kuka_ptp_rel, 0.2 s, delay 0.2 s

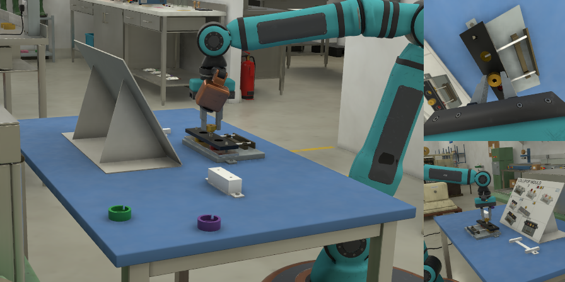R joints 21 -21 122 0 80 -103, 412 -135 72, 0 0 -100, -99 14 0, 27. Camera 1091 1527 476, -37 -90 -24, -93 37 3

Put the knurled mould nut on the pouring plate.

PTP_REL {A1 0.00, A2 0.06, A3 0.37, A4 0.00, A5 -0.42, A6 0.01}
GRIP(18.8)
